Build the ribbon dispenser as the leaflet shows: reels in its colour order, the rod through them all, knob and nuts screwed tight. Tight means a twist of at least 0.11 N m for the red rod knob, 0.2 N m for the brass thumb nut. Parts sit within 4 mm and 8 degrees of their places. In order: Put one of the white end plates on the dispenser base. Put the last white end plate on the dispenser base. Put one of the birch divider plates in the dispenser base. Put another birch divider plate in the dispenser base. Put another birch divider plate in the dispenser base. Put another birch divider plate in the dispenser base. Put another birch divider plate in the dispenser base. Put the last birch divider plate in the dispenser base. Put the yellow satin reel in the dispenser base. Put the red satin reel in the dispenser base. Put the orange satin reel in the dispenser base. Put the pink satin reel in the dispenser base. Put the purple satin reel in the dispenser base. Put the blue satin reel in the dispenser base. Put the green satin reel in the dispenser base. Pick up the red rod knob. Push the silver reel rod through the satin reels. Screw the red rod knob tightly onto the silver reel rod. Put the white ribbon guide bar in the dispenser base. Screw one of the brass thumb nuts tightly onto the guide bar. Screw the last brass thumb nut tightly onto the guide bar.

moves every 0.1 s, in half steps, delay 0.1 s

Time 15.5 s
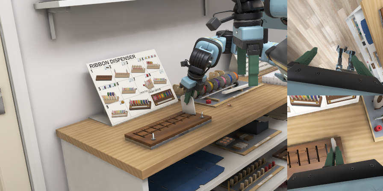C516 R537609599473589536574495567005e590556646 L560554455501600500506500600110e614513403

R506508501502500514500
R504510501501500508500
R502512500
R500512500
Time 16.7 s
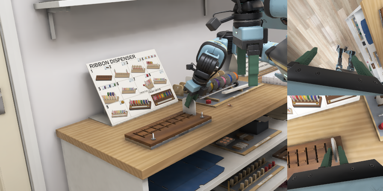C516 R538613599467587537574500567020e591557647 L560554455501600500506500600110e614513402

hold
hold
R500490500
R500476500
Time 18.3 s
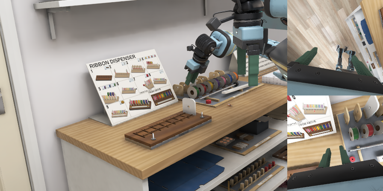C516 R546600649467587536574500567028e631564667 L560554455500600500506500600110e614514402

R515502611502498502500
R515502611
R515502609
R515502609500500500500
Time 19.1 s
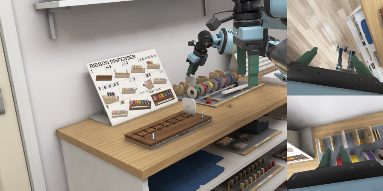C516 R553601696466587536573500568028e646570668 L560554455500600500506500600110e614514402

R507500553
R504500531
R502500514
hold
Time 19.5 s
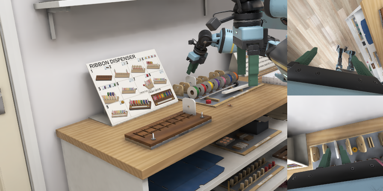C516 R554601704466587536573500568028e646570668 L560554455501600500506500600110e614514402

hold
hold
hold
R500510500
R500524500500498500500
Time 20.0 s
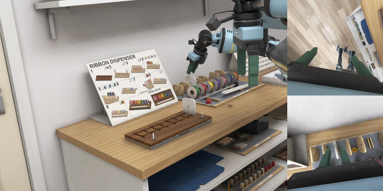C516 R554602705466587536573500568028e647570668 L560554455501600500506500600110e614514403

R500540500
R502550500
R500544500
R500530498
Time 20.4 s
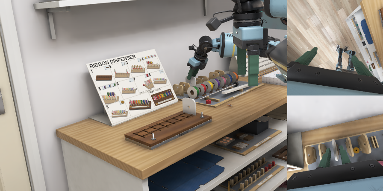C516 R554611705466587536573500569028e648570668 L560554455501600500506500600110e614514403

R500514498
hold
hold
R500500500500500502472
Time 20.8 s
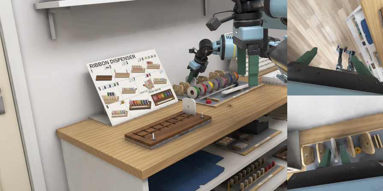C516 R554613704466587536573500569028e648571668 L560554455501600500506500600110e614514403

hold
hold
hold
hold
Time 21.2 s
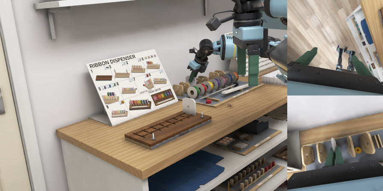C516 R554613704465586536573501569005e649571668 L560554455501600500506500600110e614514403

R500492500
R500484500
R500472500
R500460502
R498446500
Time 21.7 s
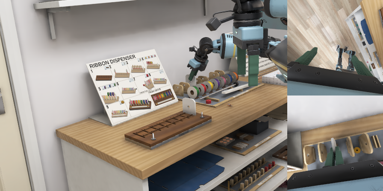C516 R554609705465586536573501569005e648570668 L560554455501600500506500600110e614514403

R498438500
R500438500
R500448500
R500464500
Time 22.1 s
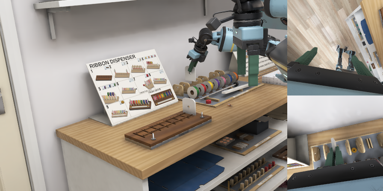C516 R554596704465586536573501569005e646569668 L560554455501600500506500600110e614514403

R500478500
R500490502
hold
hold
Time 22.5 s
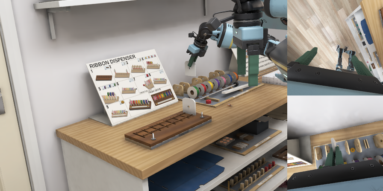C516 R554592705465586536573501569005e645568668 L560554455501600500506500600110e614514403

hold
R497500490
R495500475
R490500454
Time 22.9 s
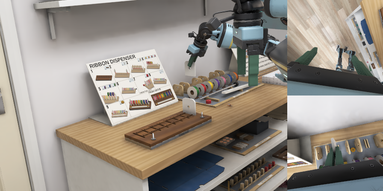C516 R553592702465586536573501569005e645568668 L560554455501600500506500600110e614514403

R487498434
R480498412500500498500
R475498400
R470498395
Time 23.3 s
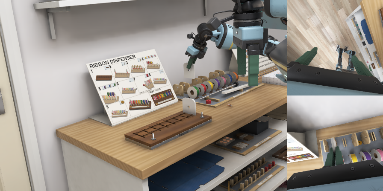C516 R549591684465586537573500569005e642568668 L560554455501600500506500600110e614513403

R466496394
R464496394e445482492 Le500500500
R462498396500502500500e439474488
R459496399e429476484
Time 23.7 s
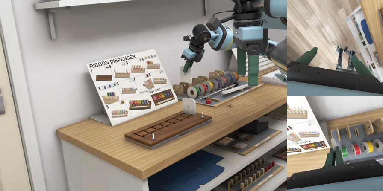C516 R541591662465586537573500568005e630564667 L560554455501600500506500600110e614513403

R458498397
R455498399
R453498401
R451496400
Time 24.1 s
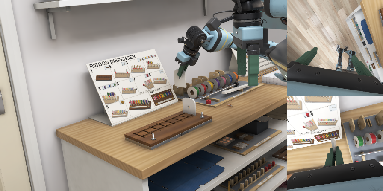C516 R531590640466586537573500568005e613560661 L560554455501600500506500600110e614513403

R449496402e416474452
R449498402
R447496402
R447498404500500500500
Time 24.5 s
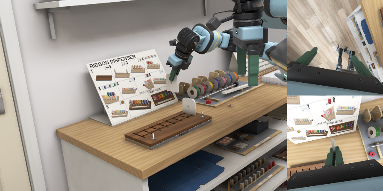C516 R520590618466587537573500568005e595556650 L560554455501600500506500600110e614513403

R447496404
R447496404
R445496402e433488414
R445496402e442486411
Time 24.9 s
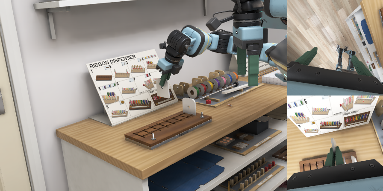C516 R508589597466587537574500568005e579554633 L560554455501600500506500600110e614513403

R447496402e445488404
R447496402e451490398
R447498402500500502500
R447496402
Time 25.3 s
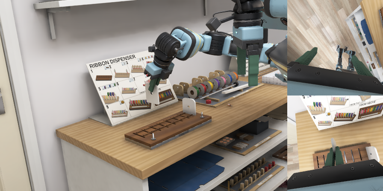C516 R497588576466587537574500567005e568552611 L560554455501600500506500600110e614514403

R449494402
R452496407
R455496413500500502500
R465496433494500501500
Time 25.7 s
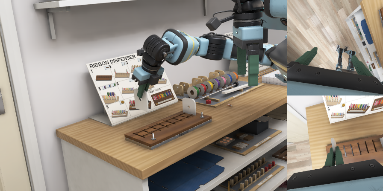C516 R488588558467587537574500567005e564552591 L560554455500600500506500600110e614514403

R477496459484500502500
R488514486482500502500
R494544499488500500500
R498566502
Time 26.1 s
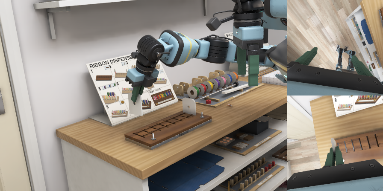C516 R483591550466590528574507567005e563555580 L560554455500600500506500600110e614514403

R500572500
R500558500
R500538500
R502522500
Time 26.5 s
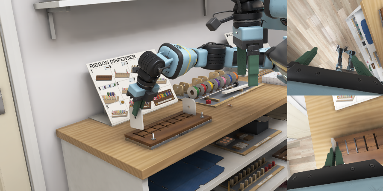C516 R483604550466590527574507567005e562561583 L560554455501600500506500600110e614514403

hold
hold
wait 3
R500500500
R502504500500502498500
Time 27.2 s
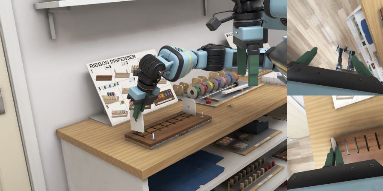C516 R483605550466590527574507567005e562561583 L560554455501600500506500600110e614514403

R504510501
R502512500
R500514500
R500512500
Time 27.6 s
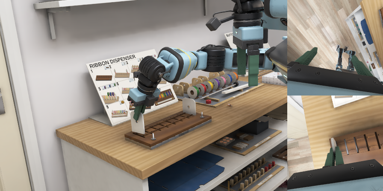C516 R484607550467590528575507566005e562562583 L560554455501600500506500600110e614514403

R500512500
R500506502
R499504504
R499502506
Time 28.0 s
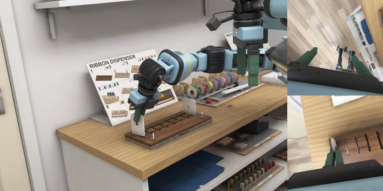C516 R484609550467590528575507566005e562563583 L560554455501600500506500600110e614514403

R501502506
R500504502506500501500
R500504498512500502500
R501506494516500500500
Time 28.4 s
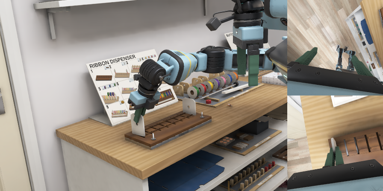C516 R484609550467589531574505567005e562564582 L560554455500600500506500600110e614514403

R499508494514500500500
R499510496510500499500
R500512498504500501500
R500512500
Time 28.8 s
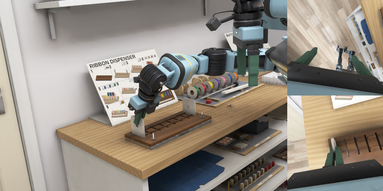C516 R484611549467587537574500567005e562564578 L560554455501600500506500600110e614514403

R500512500
hold
hold
R500504500500500500515
hold
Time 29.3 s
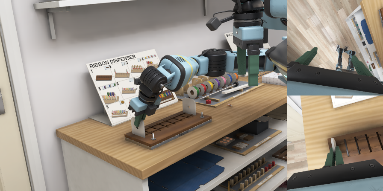C516 R484612549466587537575500567005e562565578 L560554455500600500506500600110e614514403

hold
hold
hold
hold
R500490500
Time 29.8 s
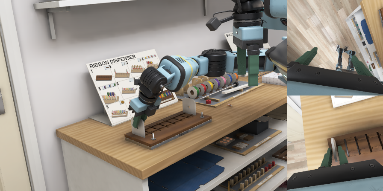C516 R484613549467587537575500567020e562566578 L560554455501600500506500600110e614514403

R500476500
R502456502
R505442509
R521448537
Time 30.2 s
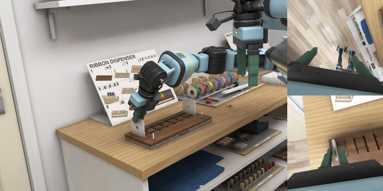C516 R484604550466587537574500567020e562561579 L560554455501600500506500600110e614514403

R539466566500500500508
R549486585
R554498594500500498500
R556504594
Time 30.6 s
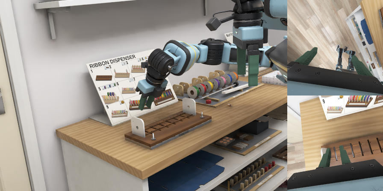C516 R494600567466586537574501567028e565558603 L560554455501600500506500600110e614514403

R558506595
R558506595
R558506595
R557506597e554502594
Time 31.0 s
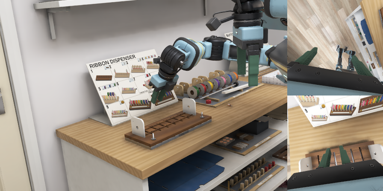C516 R506601587466586537574501567028e574559626 L560554455501600500506500600110e614514403

R557506597e562500589
R556504593e567502584
R556504593
R556504594500500498500
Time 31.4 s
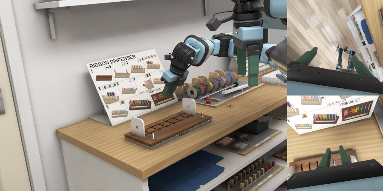C516 R518601607466586537574500567028e588559645 L560554455501600500506500600110e614514402

R556504594
R554504592
R554504592
R554504592500498500500
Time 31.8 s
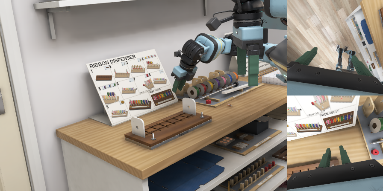C516 R530602628466586537574500567028e606563658 L560554455501600500506500600110e614514402

R556504594
R554504592
R554502594
R554502592
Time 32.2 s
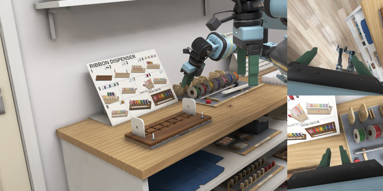C516 R542603648466586537573500568028e627567666 L560554455501600500506500600110e614514402

R556504594
R554504592498500500500
R554504594
R554504592
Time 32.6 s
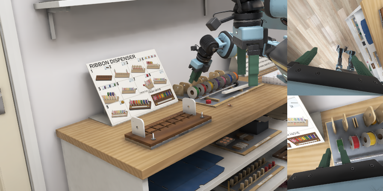C516 R553604666466587536573500568028e642569668 L560554455501600500506500600110e614514402

R556502594e571518496 Le498500500
R556502594e564520493
R554502592e556518492
R554504592
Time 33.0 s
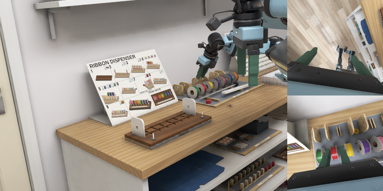C516 R567604689466587536573500568028e661573667 L560554455501600500506500600110e614514402

R552502594
R554504594
R556504593e527510492
R554502594e521512493
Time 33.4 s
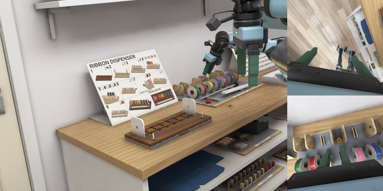C516 R579605709467587536573500568028e668575665 L560554455501600500506500600110e614514402

R554502594502498502500e515506496
R554502594e508502497
R556502594e498498502
R552502592e490498503
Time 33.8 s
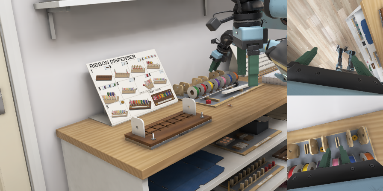C516 R591606730465587536573500569028e670575664 L560554455500600500506500600110e614514402

R552504592e479494507
R545502581e475494507
R537500566e473494506
R526500546e477494507
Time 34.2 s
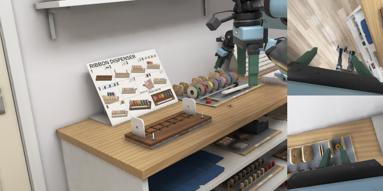C516 R601607747465587536573500569028e665574666 L560554455500600500506500600110e614514402

R514498528e483496504
R506498513
R501500504
hold
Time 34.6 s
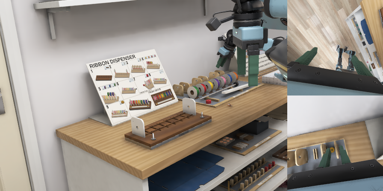C516 R603606751465587536573500569028e662574666 L560554455501600500506500600110e614514402

R500500500
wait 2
R500506500
R500514500
R500528500
